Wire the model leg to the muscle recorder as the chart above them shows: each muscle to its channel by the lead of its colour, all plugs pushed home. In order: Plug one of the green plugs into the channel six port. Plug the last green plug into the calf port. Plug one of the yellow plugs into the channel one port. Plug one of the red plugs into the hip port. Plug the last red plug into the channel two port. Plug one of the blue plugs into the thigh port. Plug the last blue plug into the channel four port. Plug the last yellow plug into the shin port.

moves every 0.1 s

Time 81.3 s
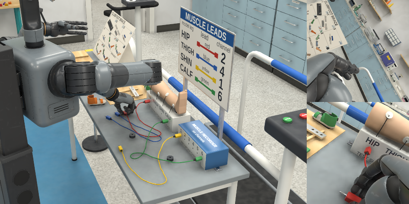C527 R466731675498598521592493539014t517533623i525563624m506563624r487540566e496647594 L415639706598503481482478404096t517513622i529394623m506393625r482393621e332699640

Rt500493501
Rt500501500i500498500m500498500
Rt500504500i500495500m500496500
hold
Rt500504500i500495500m500496500
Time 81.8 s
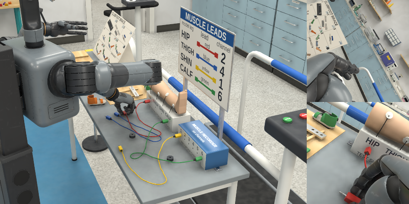C527 R466731675498598521592493539012t517533623i525561625m506561624r487540567e496647594 L415639706598503481482478404096t517513622i529394623m506393625r482393621e332699640

Rt500503500i499494500m500496500
Rt500498500i500500499m500496500
Rt500507498i500495498m500498499
Rt502523491i499489495m500491495r500500498
Rt505537483i498482493m500486492r500500497
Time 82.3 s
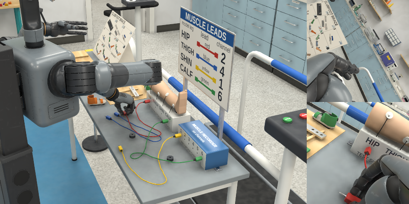C527 R466731675499598521592493539008t516534623i525559624m506558624r487540565e496647594 L415639706598503481482478404096t517513622i529394623m506393625r482393621e332699640

Rt506539479i498480491m500483490
R500499500t506537480i498479491r500500497
R500494500t506537480m500482491r500500497
R500487500501501501500t505532484i498481492m500484492
R501480499503505502500t504526489i499484494m500487494r500500497
